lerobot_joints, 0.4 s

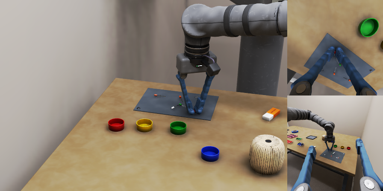R joints 40 60 -45 136 124 -31 135, 383 -20 1138, 12 99 -7, 97 -11 20, 124. L joints 81 77 -98 126 -130 92 111, 381 359 864, 0 0 -100, 100 -4 0, 4. Camera 791 1446 1487, -21 -87 -45, -97 24 -1
{"right_j1.pos": 40.1, "right_j2.pos": 59.5, "right_j3.pos": -45.0, "right_j4.pos": 136.4, "right_j5.pos": 124.3, "right_j6.pos": -30.8, "right_j7.pos": 135.2, "right_grip.pos": 100, "left_j1.pos": 80.6, "left_j2.pos": 76.5, "left_j3.pos": -98.2, "left_j4.pos": 125.8, "left_j5.pos": -129.8, "left_j6.pos": 92.5, "left_j7.pos": 111.2, "left_grip.pos": 3}

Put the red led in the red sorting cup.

{"right_j1.pos": 40.2, "right_j2.pos": 59.5, "right_j3.pos": -45.1, "right_j4.pos": 136.4, "right_j5.pos": 124.3, "right_j6.pos": -30.8, "right_j7.pos": 135.2, "right_grip.pos": 100, "left_j1.pos": 80.4, "left_j2.pos": 76.3, "left_j3.pos": -98.3, "left_j4.pos": 125.7, "left_j5.pos": -129.9, "left_j6.pos": 92.2, "left_j7.pos": 111.5, "left_grip.pos": 0}
